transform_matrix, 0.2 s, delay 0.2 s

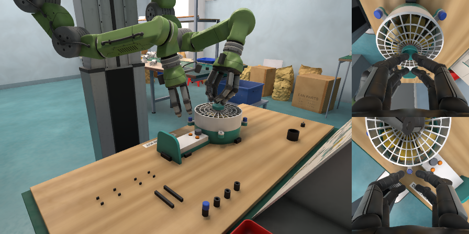R 349 6 101, 18 18 -97, 71 -70 0, 22, tips 18 -19 146, 18 19 146, -18 19 146, -18 -19 146. L 429 79 141, 1 -42 -91, 100 0 1, 4, tips 19 10 147, 18 -10 147, -18 -10 146, -18 10 147. Base. Camera 853 -475 351, -70 61 -37, 67 75 -2
right matrix: 0.678 0.712 0.182 0.349 0.689 -0.702 0.181 0.006 0.256 0.003 -0.967 0.101; gripper: 0.022; thumb: 0.018 -0.019 0.146; index: 0.018 0.019 0.146; middle: -0.018 0.019 0.146; ring: -0.018 -0.019 0.146
left matrix: 0.000 1.000 0.009 0.429 0.909 0.004 -0.417 0.079 -0.417 0.008 -0.909 0.141; gripper: 0.004; thumb: 0.019 0.010 0.147; index: 0.018 -0.010 0.147; middle: -0.018 -0.010 0.146; ring: -0.018 0.010 0.147
base: 0.000 0.000 0.000

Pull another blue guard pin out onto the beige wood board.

right matrix: 0.676 0.714 0.181 0.350 0.689 -0.700 0.187 0.007 0.260 -0.002 -0.966 0.088; thumb: 0.018 -0.019 0.147; index: 0.018 0.018 0.146
left matrix: -0.005 1.000 0.002 0.427 0.907 0.005 -0.420 0.079 -0.420 0.000 -0.907 0.136; gripper: 0.007; thumb: 0.019 0.009 0.148; index: 0.018 -0.014 0.148; middle: -0.018 -0.010 0.147
